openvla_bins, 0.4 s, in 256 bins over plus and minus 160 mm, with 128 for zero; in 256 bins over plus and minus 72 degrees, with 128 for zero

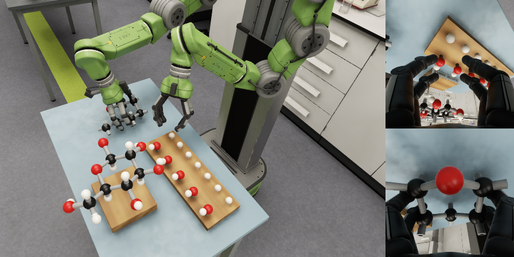R -232 -50 964, 26 64 72, -6 -73 68, 93, tips 17 -57 147, 18 53 146, -18 53 146, -18 -51 146. L -68 -17 848, -20 90 38, 95 27 -14, 39, tips 18 27 146, 18 -27 147, -18 -27 147, -18 27 147. Base. Camera 716, 8 -68 -73

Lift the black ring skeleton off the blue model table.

117 83 101 120 107 147 159 128 128 128 128 128 128 128 128 128 128 128 128 127 143 144 128 128 128 78 128 128 128 128 128 128 128 128 128 128 128 128 128 128 128
